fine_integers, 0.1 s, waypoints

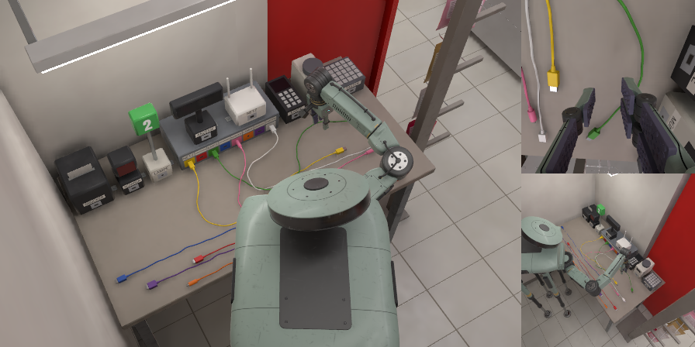R 718 -66 92, 10 -13 -99, 80 59 0, 31. Base. Camera -577 99 1771, 54 2 -84, 3 -100 -1
71796,-6593,9195,13508,26742,-1083,3067,0,0,0

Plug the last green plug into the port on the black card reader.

74262,-11076,9246,16494,25012,-1498,3068,-18,-9,-3
